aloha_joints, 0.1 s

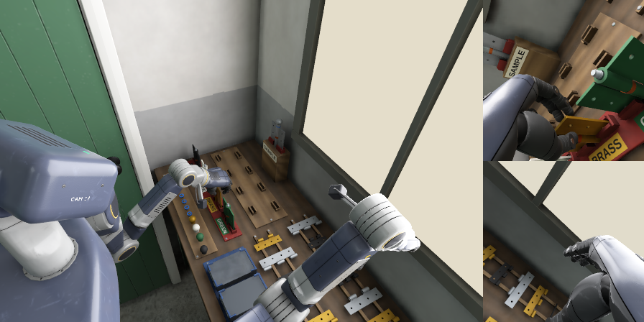R joints -10 68 15 87 -15 -115 -11, 582 -199 1170, 0 0 -100, 100 0 0, 96, tips 15 -12 123, 21 106 124, 4 106 125, -13 107 122, -28 104 102. L joints 70 22 -59 114 14 -79 -20, 475 337 948, 13 34 -93, -98 21 -6, 20, tips 15 -29 124, 24 -65 125, 7 -65 125, -10 -41 62, -22 -40 56. Torso joints 620. Base. Camera 134 -327 1749, 42 63 -66, 83 -55 0
[1.226, 0.381, -1.034, 1.997, 0.244, -1.387, -0.356, 0.21, 0.015, -0.029, 0.124, 0.024, -0.065, 0.125, 0.007, -0.065, 0.125, -0.010, -0.041, 0.062, -0.022, -0.040, 0.056, -0.174, 1.181, 0.255, 1.512, -0.258, -2.003, -0.195, 1.00, 0.015, -0.012, 0.123, 0.021, 0.106, 0.124, 0.004, 0.106, 0.125, -0.013, 0.107, 0.122, -0.028, 0.104, 0.102, 0.620, 0.000, 0.000, 0.000]

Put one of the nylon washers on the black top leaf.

[1.227, 0.381, -1.034, 1.997, 0.244, -1.387, -0.357, 0.21, 0.015, -0.029, 0.124, 0.024, -0.065, 0.125, 0.007, -0.065, 0.125, -0.010, -0.041, 0.065, -0.022, -0.040, 0.059, -0.174, 1.181, 0.254, 1.512, -0.258, -2.003, -0.195, 1.00, 0.015, -0.012, 0.123, 0.021, 0.106, 0.124, 0.004, 0.106, 0.125, -0.013, 0.107, 0.122, -0.028, 0.104, 0.102, 0.620, 0.000, 0.000, 0.000]
